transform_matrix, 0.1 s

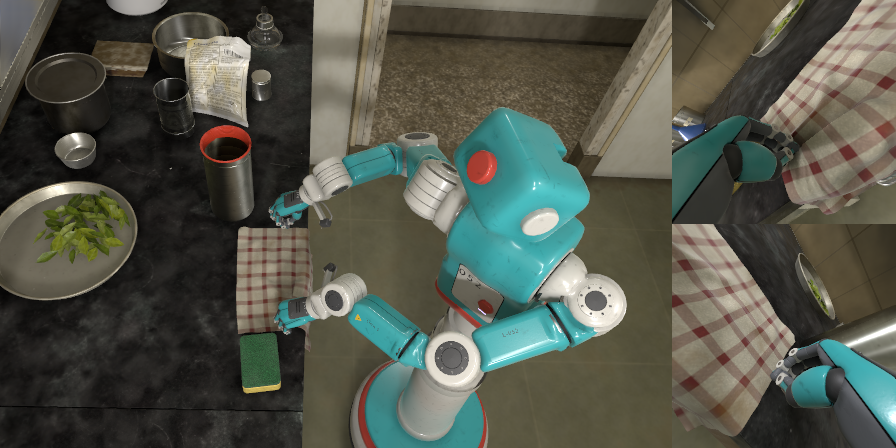R 172 -384 26, 3 -3 -100, 75 -66 4, 0, tips 10 37 75, 14 30 77, 3 31 75, -10 53 81, -19 55 72. L 302 -233 9, -6 -15 -99, -76 65 -6, 0, tips 10 -35 78, 15 -34 81, 2 -37 81, -8 -32 80, -19 -34 72. Camera 657 142 1004, -46 -38 -80, -70 71 7
right matrix: 0.656 0.754 0.026 0.172 0.754 -0.656 -0.032 -0.384 -0.007 0.040 -0.999 0.026; gripper: 0.000; thumb: 0.010 0.037 0.075; index: 0.014 0.030 0.077; middle: 0.003 0.031 0.075; ring: -0.010 0.053 0.081; little: -0.019 0.055 0.072
left matrix: -0.646 -0.761 -0.057 0.302 -0.748 0.646 -0.151 -0.233 0.152 -0.055 -0.987 0.009; gripper: 0.000; thumb: 0.010 -0.035 0.078; index: 0.015 -0.034 0.081; middle: 0.002 -0.037 0.081; ring: -0.008 -0.032 0.080; little: -0.019 -0.034 0.072

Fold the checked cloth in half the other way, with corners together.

right matrix: 0.657 0.753 0.029 0.169 0.754 -0.657 -0.026 -0.382 -0.001 0.039 -0.999 0.027; gripper: 0.034; thumb: 0.009 0.008 0.082; index: 0.016 0.055 0.084; middle: 0.002 0.049 0.083; ring: -0.008 0.054 0.080; little: -0.018 0.055 0.072
left matrix: -0.644 -0.762 -0.058 0.302 -0.749 0.645 -0.151 -0.232 0.153 -0.054 -0.987 0.008; thumb: 0.013 -0.047 0.071; index: 0.013 -0.026 0.077; middle: 0.003 -0.033 0.080; ring: -0.008 -0.034 0.080
